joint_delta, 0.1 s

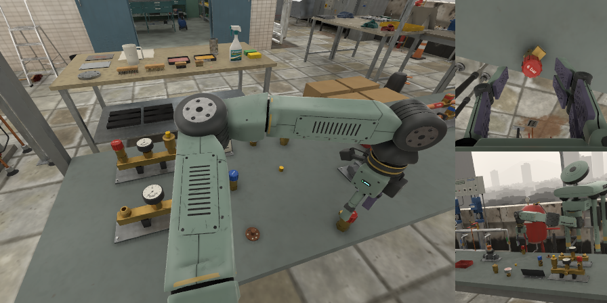R joints -5 106 82 110 73 91 -133, 502 -366 98, 1 -2 -100, 44 -90 2, 64. Torso joints 619. Base. Head -7 40. Camera 241 -11 538, 76 -10 -65, -13 -99 0

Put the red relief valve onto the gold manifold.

R507500508488494503486500 B500500500 E501500
